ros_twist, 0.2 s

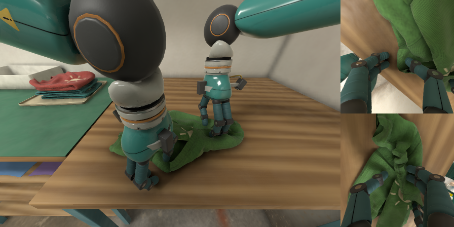R 445 -118 33, -18 -5 -98, -95 -24 18, 39, tips 0 -29 146, 12 28 147, -12 27 147. L 332 25 19, 8 -6 -99, 78 -62 10, 34, tips 0 26 145, 12 -25 147, -12 -25 147. Base. Head 0 36. Camera 195 0 257, 81 0 -58, 0 -100 0

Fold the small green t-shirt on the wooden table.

right_twist: {linear: {x: -0.011, y: 0.000, z: -0.006}, angular: {x: -0.02, y: 0.11, z: 0.04}}
right_gripper: {position: 0.028}
right_thumb: {thumb_x: 0.000, thumb_y: 0.016, thumb_z: 0.000}
right_index: {index_x: 0.000, index_y: -0.013, index_z: 0.000}
right_middle: {middle_x: 0.000, middle_y: -0.013, middle_z: 0.000}
left_twist: {linear: {x: 0.008, y: -0.009, z: 0.000}, angular: {x: -0.05, y: -0.05, z: -0.01}}
left_gripper: {position: 0.024}
left_thumb: {thumb_x: 0.000, thumb_y: -0.013, thumb_z: 0.000}
left_index: {index_x: 0.000, index_y: 0.019, index_z: -0.003}
left_middle: {middle_x: 0.000, middle_y: 0.022, middle_z: -0.005}
cmd_vel: {linear: {x: 0.000, y: 0.000}, angular: {z: 0.00}}
head: {pan: 0.00, tilt: 0.00}
